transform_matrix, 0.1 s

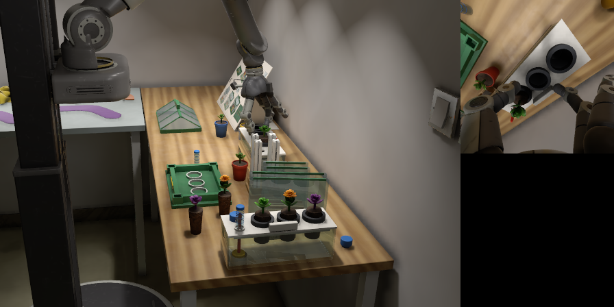R 603 161 139, 10 -10 -99, 77 63 1, 65, tips 0 -45 176, 30 122 160, 0 43 178, -30 121 160. Base. Camera 132 -1495 734, 20 90 -38, 98 -21 2
matrix: -0.625 0.774 0.101 0.603 0.768 0.633 -0.102 0.161 -0.143 0.014 -0.990 0.139; gripper: 0.065; thumb: 0.000 -0.045 0.176; index: 0.030 0.122 0.160; middle: 0.000 0.043 0.178; ring: -0.030 0.121 0.160
base: 0.000 0.000 0.000

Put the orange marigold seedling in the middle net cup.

matrix: -0.625 0.774 0.097 0.585 0.769 0.633 -0.094 0.140 -0.135 0.016 -0.991 0.174; gripper: 0.067; thumb: 0.000 -0.047 0.176; index: 0.030 0.125 0.157; middle: 0.000 0.044 0.178; ring: -0.030 0.125 0.157
